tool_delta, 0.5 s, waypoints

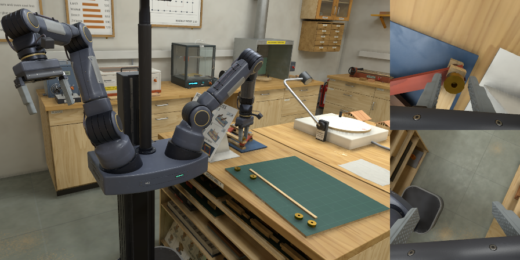R -381 234 826, 36 91 -20, -48 0 -88, 110. L 293 601 1616, 0 100 -1, -68 0 -74, 40. Base. Camera 675, 1 33 94, 100 -4 0

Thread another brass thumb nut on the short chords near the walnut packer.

R500500500500500500500 L513502470500500493500 B500500500
